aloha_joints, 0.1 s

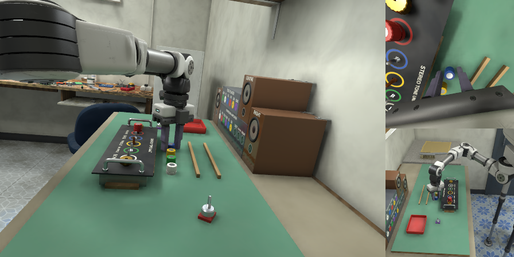R joints 53 102 -90 107 -78 87 -63, 720 6 32, 0 -1 -100, 89 45 0, 35. Torso joints 571. Base. Camera 579 -616 272, 29 92 -27, 95 -27 12
[0.931, 1.786, -1.565, 1.868, -1.364, 1.519, -1.105, 0.32, 0.571, 0.000, 0.000, 0.000]

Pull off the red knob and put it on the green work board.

[0.931, 1.793, -1.557, 1.866, -1.356, 1.525, -1.107, 0.32, 0.571, 0.000, 0.000, 0.000]
